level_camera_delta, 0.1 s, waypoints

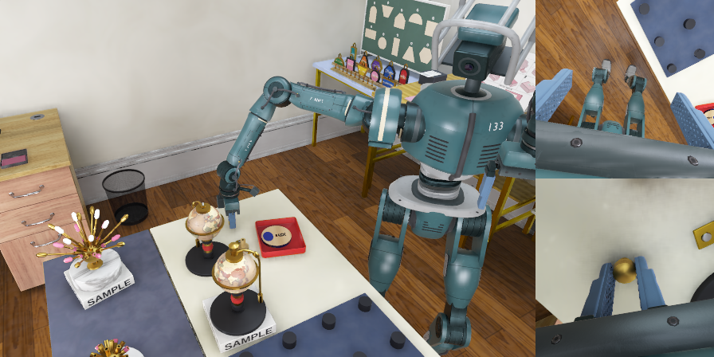R -131 922 1117, 0 100 0, 21 0 -98, 24. L 460 467 606, 0 100 0, -96 0 28, 110. Base. Camera 1723, 0 55 83, 100 1 0

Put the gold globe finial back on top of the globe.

R500471500500501500494 B500500500
